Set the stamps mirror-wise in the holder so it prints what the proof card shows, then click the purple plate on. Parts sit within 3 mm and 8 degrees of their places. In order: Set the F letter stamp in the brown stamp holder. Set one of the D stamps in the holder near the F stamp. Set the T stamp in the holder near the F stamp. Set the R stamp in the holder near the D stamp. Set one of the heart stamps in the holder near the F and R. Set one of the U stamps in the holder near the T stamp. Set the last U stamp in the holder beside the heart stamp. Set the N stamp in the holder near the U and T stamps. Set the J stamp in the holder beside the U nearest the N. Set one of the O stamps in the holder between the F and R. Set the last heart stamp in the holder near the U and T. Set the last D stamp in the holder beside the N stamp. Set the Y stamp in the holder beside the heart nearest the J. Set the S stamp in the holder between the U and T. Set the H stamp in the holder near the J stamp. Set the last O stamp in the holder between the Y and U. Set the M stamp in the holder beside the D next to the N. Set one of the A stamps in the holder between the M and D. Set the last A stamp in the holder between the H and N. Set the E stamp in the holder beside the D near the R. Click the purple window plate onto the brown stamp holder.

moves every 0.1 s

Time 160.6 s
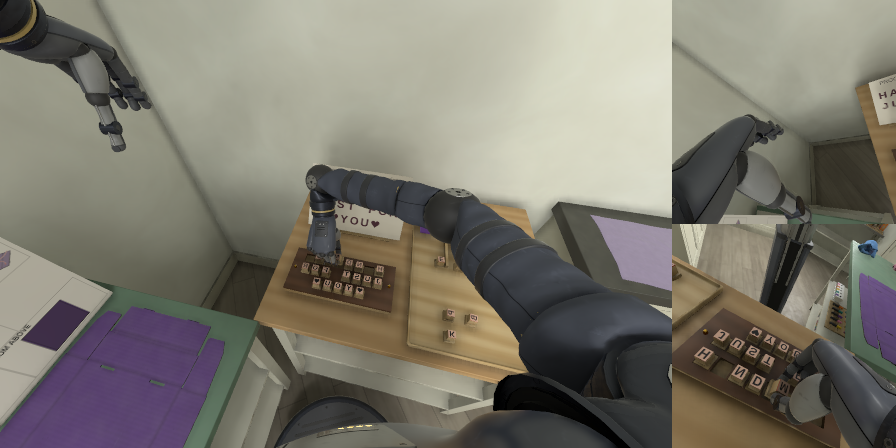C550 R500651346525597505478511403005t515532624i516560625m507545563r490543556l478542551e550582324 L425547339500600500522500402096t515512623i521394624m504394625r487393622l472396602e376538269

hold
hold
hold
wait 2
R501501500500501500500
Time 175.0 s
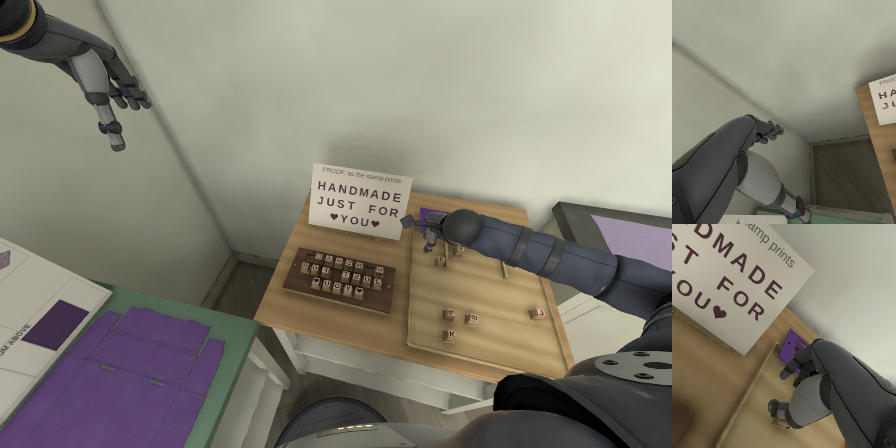C550 R566645355500600500518500598018t515524625i515569626m507544574r490540566l478539559e622584282 L424547339500600500522500402096t515512623i521394624m504394625r487393622l472396602e376538269

R566507507500498500500
R558512506500498500500
R546515505
R529513503500499500500
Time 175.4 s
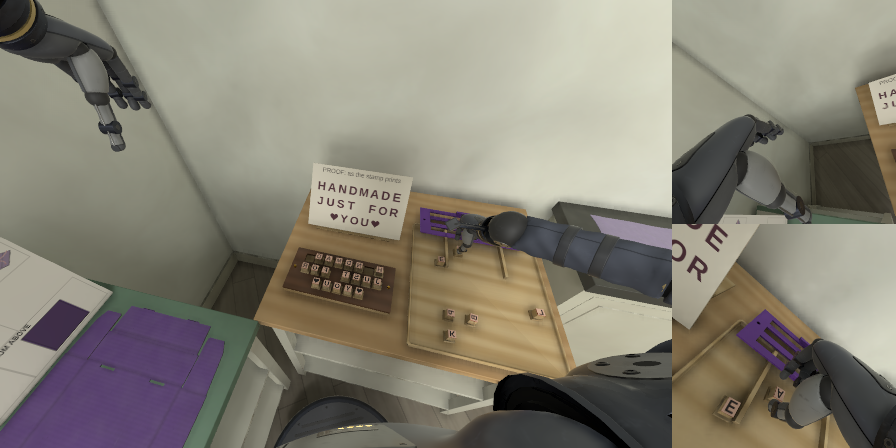C550 R589650358500600500516500599018t515524625i515569626m507544574r490540566l478539559e630570274 L424547339500600500522500402096t515512623i521394624m504394625r487393622l472396602e376538269

R514508502
R505503500
hold
hold
R500500500
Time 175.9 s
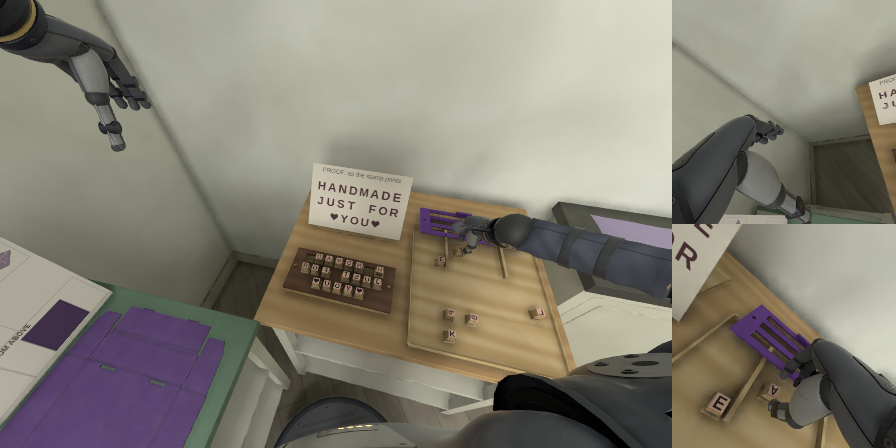C550 R591652358500600500515500599018t515524625i515569626m507544574r490540566l478539559e630569274 L424547339500600500522500402096t515512623i521394624m504394625r487393622l472396602e376538269

R500501500t500502500i500498500
R500505501t500506499i500493499m500500499r500500499
R499509501t500502499i500498499m499500500r501500500
R499511500t500501500r501500500
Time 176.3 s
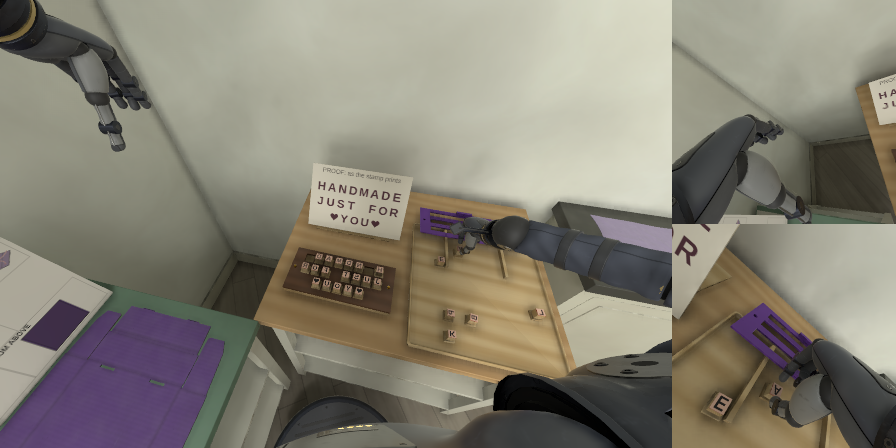C550 R591654359500600500515500599012t515527624i516565625m506544574r490540566l478539559e630571274 L424547339500600500522500402096t515512623i521394624m504394625r487393622l472396602e376538269

R500512500t500503500i500496500m500500501r500500501
R500511500i500497500r499500500
R500508500t500504500i500497500
R500504500t500504500i500496500
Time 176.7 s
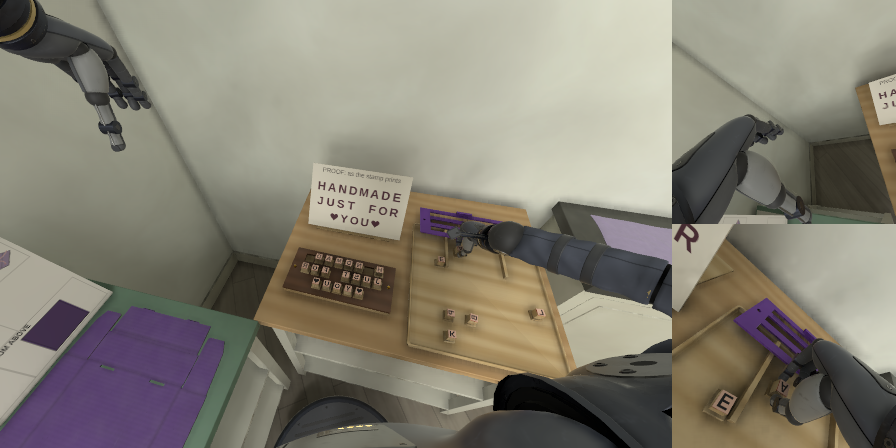C550 R591658359500600500515500599007t515531624i516563625m506544574r490540566l478539559e629574274 L424547339500600500522500402096t515512623i521394624m504394625r487393622l472396602e376538269

hold
Rt500499500i499500500
Rt501506498i501495498m500500499r500500499
R500496500t501513496i502489496m500500497r500500497l501500497
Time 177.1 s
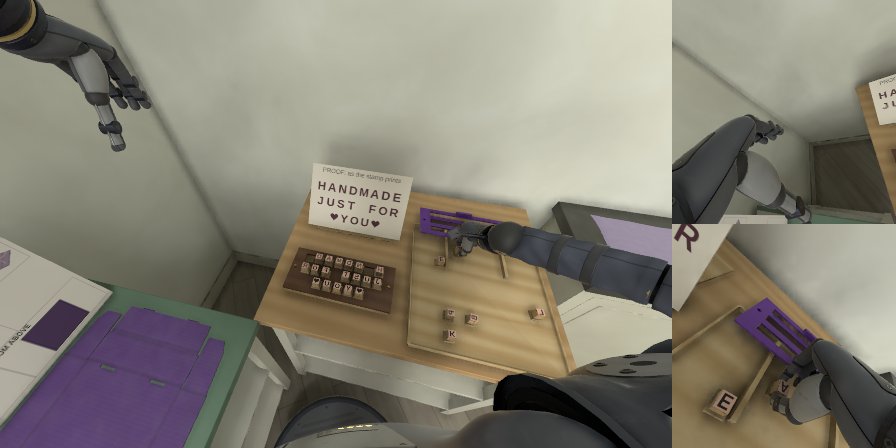C550 R591658359500600500515500599006t515532624i516561625m506544574r490540566l478539559e629574274 L425547339500600500522500402096t515512623i521394624m504394625r487393622l472396602e376538269

R500490500t502517494i503485494
R499479499500498500500t501516495m500500497r500500497
R496471498500494500500i502485495m500500497r500500497l501501498
R488471497500485500500m500500497l501501498
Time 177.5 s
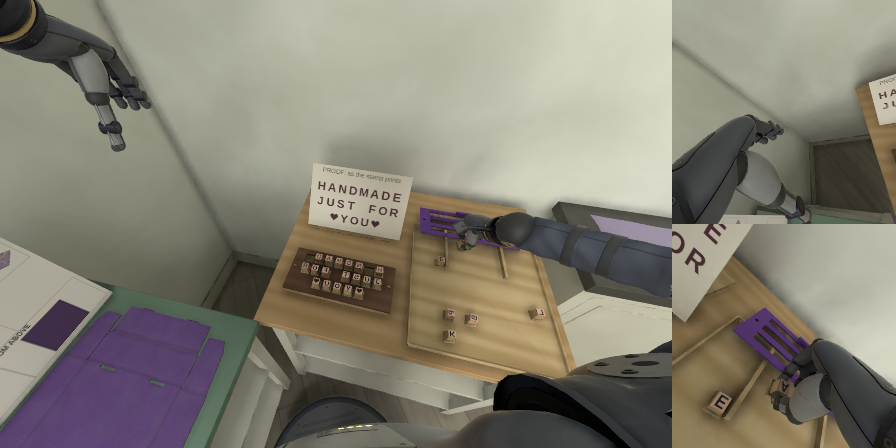C550 R590649358500600500508500600004t515533624i516561625m507544570r490540562l479540556e630568273 L424547339500600500522500402096t515512623i521394624m504394625r487393622l472396602e376538269

R480476496500475500500m500500497r500500497l500500498
R475487494500469500500t502515495m500500497r500501497l500500498
R473496493500466500500
R472500493499464500500m500500497r500501497l500501498e498500506
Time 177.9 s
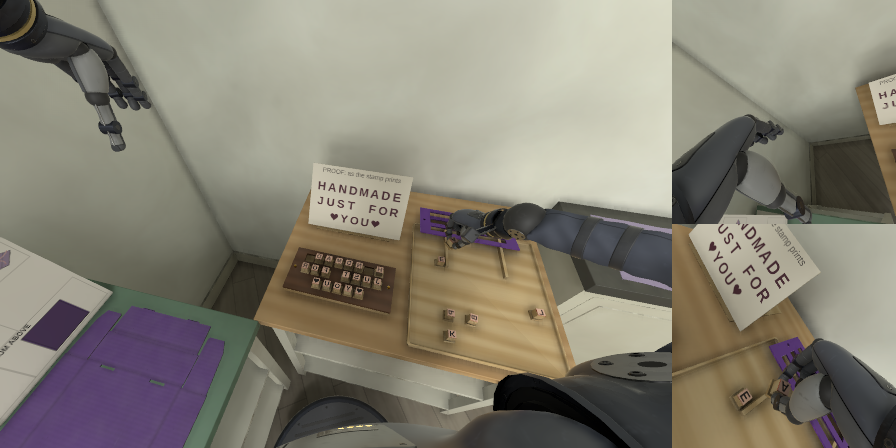C550 R579644355500600500462500593004t515533624i516560625m507544567r490541559l479540553e631564273 L425547339500600500522500402096t515512623i521394624m504394625r487393622l472396602e376538269

R472499494500464500500
R472499494500464500500m500500497r500501498l500501498
R471501492500463500500
R468500492500459500500
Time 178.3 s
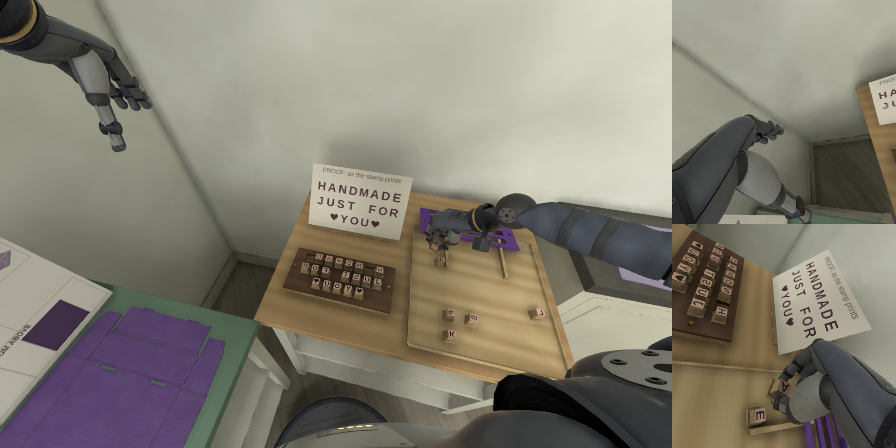C550 R566644352500600500420500560004t515533624i516560625m507544564r490541556l478541551e629568277 L425547339500600500522500402096t515512623i521394624m504394625r487393622l472396602e376538269

R465500492500455500500m500501499r500502499
R462500491499452500500
R460500491498450500500
R459500491497449498500
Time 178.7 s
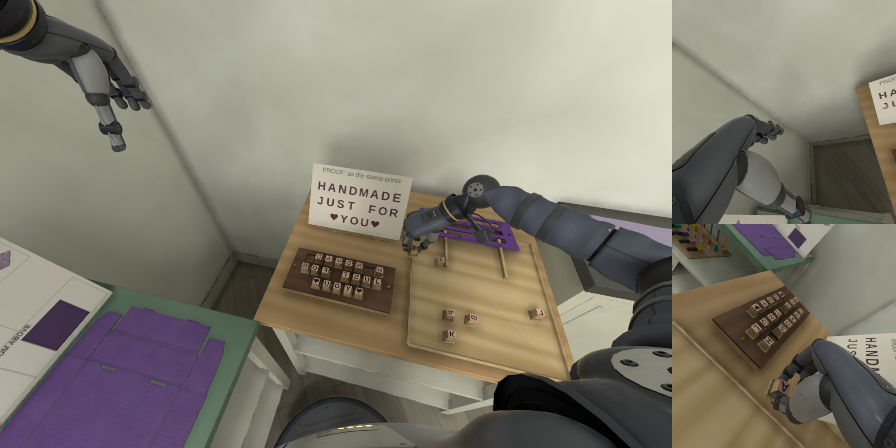C550 R549644348501600499400500491005t515533624i516560625m507545563r490543556l478541551e619580289 L424547339500600500522500402096t515512623i521394624m504394625r487393622l472396602e376538269

R459500491495448496500e452520547
R458500491495448494500e445512549
R458499491496449492500e441504547
R460500490497451491500e440499541
